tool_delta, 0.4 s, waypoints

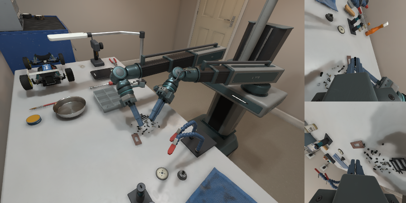R -11 471 451, 49 66 -57, 20 55 81, 4. L 38 433 455, -45 51 -74, -57 -80 -20, 4. Camera 1277, 5 61 79, 100 -9 0

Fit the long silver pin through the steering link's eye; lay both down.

R500500500500500500496 L497499507503499500496
